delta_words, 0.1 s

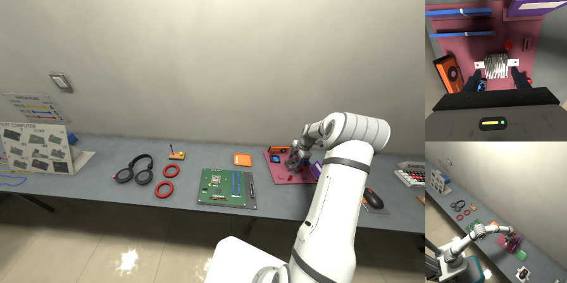R 483 659 538, 0 100 1, 6 1 -100, 69. Head 24 43. Camera 735, 0 68 73, 100 0 0

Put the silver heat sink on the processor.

R down 23
